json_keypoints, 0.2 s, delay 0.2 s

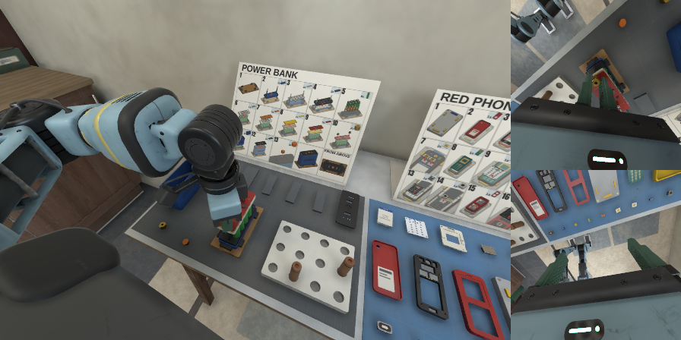R 371 -313 228, 0 0 -100, 0 -100 0, 110. L 387 206 95, 0 1 -100, 71 71 0, 14. Base. Head 28 43. Camera 203 39 465, 64 34 -68, 47 -88 0
{"right": {"points": [371.3, -313.0, 348.3, 371.2, -247.9, 228.4, 370.9, -377.9, 228.3]}, "left": {"points": [386.8, 204.9, 215.0, 398.7, 217.6, 95.0, 374.8, 193.7, 94.9]}, "base": [0.0, 0.0, 0.000], "head": [0.490, 0.752]}

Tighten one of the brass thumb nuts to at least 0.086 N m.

{"right": {"points": [371.3, -313.0, 348.5, 371.3, -247.8, 228.6, 371.0, -377.8, 228.4]}, "left": {"points": [386.6, 205.2, 215.0, 399.5, 211.4, 95.1, 374.1, 200.3, 95.0]}, "base": [0.0, -0.2, 0.000]}
